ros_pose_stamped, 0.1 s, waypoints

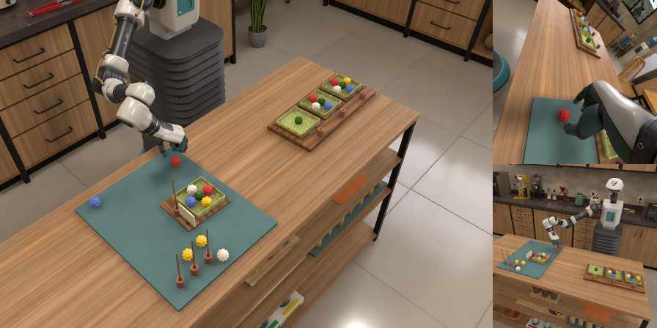R 500 -444 67, 0 0 -100, 47 88 0, 28, tips 15 17 124, 15 77 126, 7 43 74, -10 40 66, -21 39 60. Base. Camera 1411 -1082 1095, -48 52 -71, 73 68 0
pose: {position: {x: 0.4998, y: -0.4442, z: 0.0666}, orientation: {x: 0.242, y: 0.970, z: -0.001, w: 0.000}}
gripper: {position: 0.0276}
thumb: {thumb_x: 0.0152, thumb_y: 0.0172, thumb_z: 0.1243}
index: {index_x: 0.0149, index_y: 0.0766, index_z: 0.1256}
middle: {middle_x: 0.0066, middle_y: 0.0431, middle_z: 0.0737}
ring: {ring_x: -0.0100, ring_y: 0.0403, ring_z: 0.0661}
little: {little_x: -0.0211, little_y: 0.0394, little_z: 0.0596}
base: {forward: 0.0000, left: 0.0000, turn_left: 0.000}

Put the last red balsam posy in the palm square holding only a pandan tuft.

pose: {position: {x: 0.4997, y: -0.4435, z: 0.0646}, orientation: {x: 0.247, y: 0.969, z: 0.003, w: 0.003}}
gripper: {position: 0.0287}
thumb: {thumb_x: 0.0153, thumb_y: 0.0165, thumb_z: 0.1243}
index: {index_x: 0.0151, index_y: 0.0768, index_z: 0.1256}
middle: {middle_x: 0.0062, middle_y: 0.0434, middle_z: 0.0735}
ring: {ring_x: -0.0100, ring_y: 0.0402, ring_z: 0.0660}
little: {little_x: -0.0217, little_y: 0.0394, little_z: 0.0591}
base: {forward: -0.0001, left: 0.0001, turn_left: 0.000}
